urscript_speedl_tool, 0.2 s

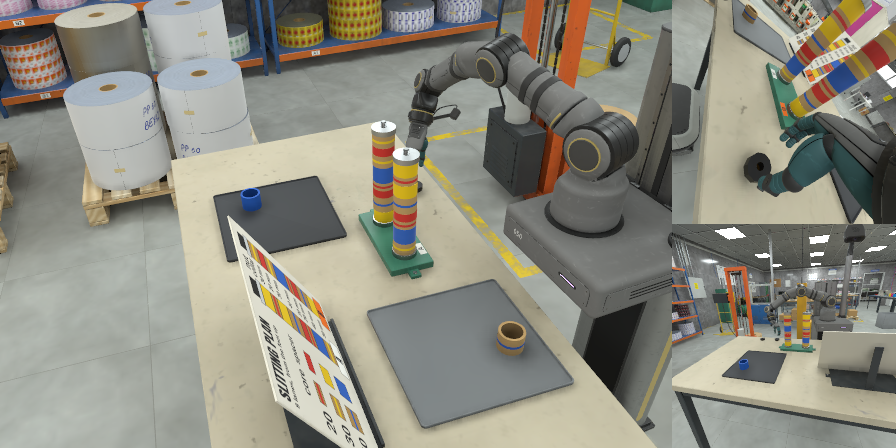R 164 799 1317, 0 100 0, -49 0 -87, 54, tips 13 6 105, 18 72 105, 3 73 105. Base. Camera 1646, -3 59 81, 100 5 0

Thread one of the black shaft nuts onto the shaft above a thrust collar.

speedl(in_tool([-0.003, 0.000, 0.094, 0.00, 0.00, 0.00]), a=5)
rq_move(84)
set_thumb([0.000, 0.000, 0.000])
set_index([0.000, 0.000, 0.000])
set_middle([0.000, 0.000, 0.000])
set_base([0.000, 0.000, 0.00])
